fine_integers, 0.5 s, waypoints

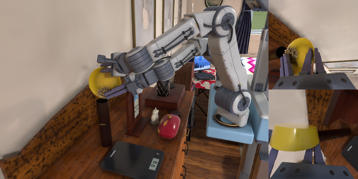R 760 369 245, 87 25 -42, -42 -5 -90, 4. L 784 348 350, 82 -48 -30, 12 -37 92, 10. Camera 388 981 554, 36 -85 -38, -93 -37 -4
76015,36938,24476,-16314,13169,-7692,396,78394,34776,35016,18258,7505,8776,956

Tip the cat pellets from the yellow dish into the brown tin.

75944,37157,24405,-16807,12777,-8575,698,78018,35890,35220,17357,7634,8493,20
